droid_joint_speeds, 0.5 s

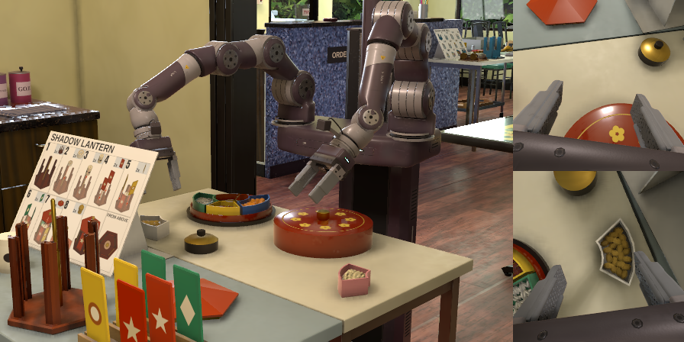R joints 14 46 35 37 -152 -61 -95, 615 -233 111, 17 38 -91, 92 -39 0, 84. L joints 7 16 41 95 -59 -28 -153, 562 158 148, 67 -33 -67, -49 -87 -7, 84. Torso joints 687. Base. Camera 1978 1005 583, -80 -55 -23, -57 82 0

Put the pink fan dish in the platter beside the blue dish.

[-0.07, 0.48, -0.36, -0.30, -0.13, -0.11, 0.28, 0.11, 0.13, 0.29, 0.05, -0.64, 0.73, 0.54, -0.01, 0.11, 0.000, 0.000, 0.000, 0.000]
